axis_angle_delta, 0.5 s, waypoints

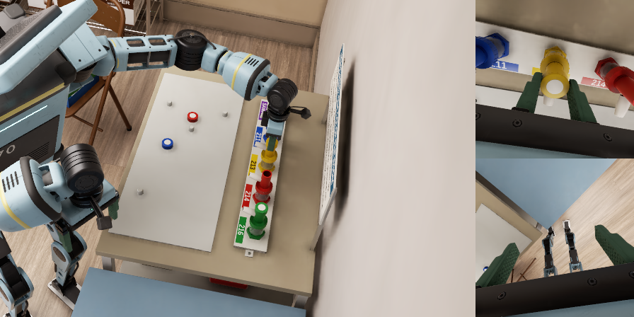R 493 -64 426, 0 0 -100, 0 -100 0, 110. L 455 647 141, 1 0 -100, 54 -84 0, 37. Base. Camera 1117 -453 1534, -38 53 -76, 73 68 11

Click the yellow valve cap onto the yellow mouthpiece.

right position: 0.2 0.2 -0.1; rotation: -0.78 0.63 -0.05 0.1
left position: 0.0 0.0 -0.3; rotation: -0.27 0.94 -0.22 0.4; gripper: 2.6
base: 0.0 0.0 0.0
